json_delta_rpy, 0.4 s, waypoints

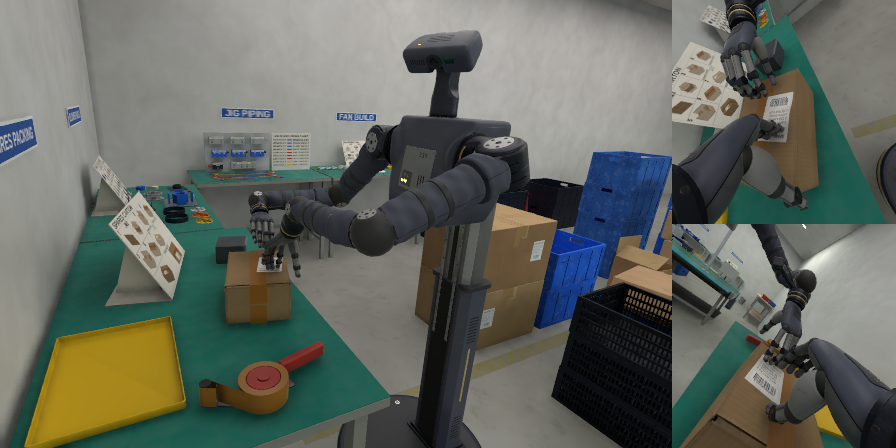R 421 -344 165, 13 53 -84, 13 83 55, 53, tips 15 8 123, 21 75 126, 4 75 125, -13 76 121, -27 77 110. L 411 -192 146, -3 12 -99, -25 96 12, 96, tips 15 12 123, 21 -104 125, 4 -107 125, -13 -107 122, -28 -105 102. Base. Camera 773 795 625, -45 -84 -30, -89 45 5

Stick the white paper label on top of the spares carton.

{"right": {"position": {"x": 64.1, "y": -26.2, "z": 1.3}, "rotation": {"roll": -2.3, "pitch": 2.5, "yaw": -4.2}, "grip": 0.45, "thumb": {"thumb_x": -0.6, "thumb_y": 9.9, "thumb_z": 1.1}, "index": {"index_x": 0.0, "index_y": 0.2, "index_z": 0.0}, "middle": {"middle_x": -0.4, "middle_y": -0.5, "middle_z": -0.2}, "ring": {"ring_x": 0.0, "ring_y": 0.2, "ring_z": -0.1}, "little": {"little_x": 0.1, "little_y": 0.3, "little_z": 0.0}}, "left": {"position": {"x": 1.1, "y": 0.7, "z": -2.8}, "rotation": {"roll": 0.7, "pitch": 0.3, "yaw": 0.1}, "thumb": {"thumb_x": -0.1, "thumb_y": 0.1, "thumb_z": 0.0}, "index": {"index_x": 0.4, "index_y": -1.7, "index_z": -0.5}, "middle": {"middle_x": -0.4, "middle_y": -1.4, "middle_z": 0.1}, "little": {"little_x": 0.0, "little_y": -0.1, "little_z": 0.1}}, "base": {"forward": -0.3, "left": 0.0, "turn_left": 0.0}}
